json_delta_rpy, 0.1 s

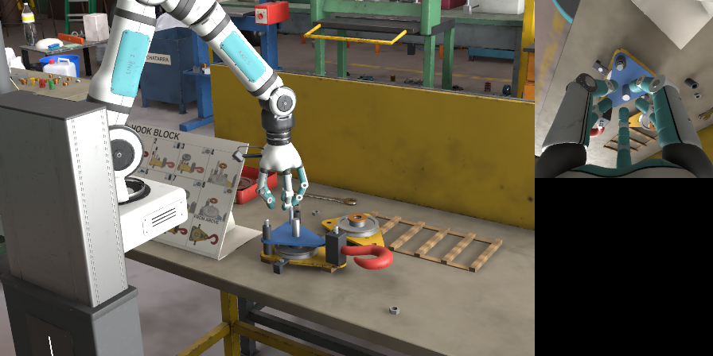R 409 -182 156, 0 0 -100, 95 -30 0, 39, tips 0 -28 146, 26 -8 146, 16 22 146, -16 22 146, -26 -9 146. Base. Camera -907 -1144 833, 74 57 -35, 59 -80 -4

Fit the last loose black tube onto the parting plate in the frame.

{"arm": {"position": {"x": 24.7, "y": -14.8, "z": -3.7}, "rotation": {"roll": 0.1, "pitch": 0.0, "yaw": 0.3}, "grip": 0.25}}
